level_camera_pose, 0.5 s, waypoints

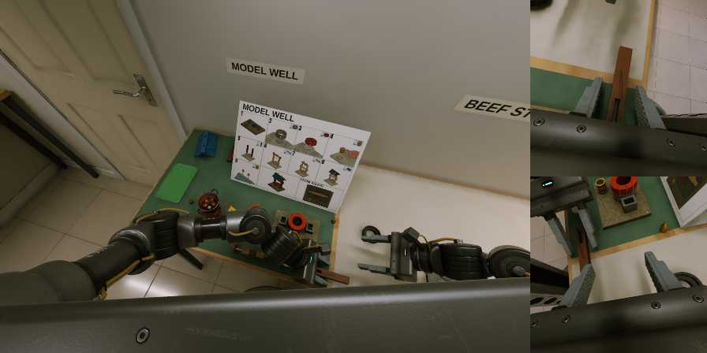R 287 632 161, -70 66 26, 35 0 94, 72. L 178 690 118, 68 71 -20, -28 0 -96, 46. Base. Camera 709, 0 83 56, 100 0 0
R572658290430566526535500594072 L545672279568571480472500404046 B500500500

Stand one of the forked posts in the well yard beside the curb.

L545672279568571481472500404000
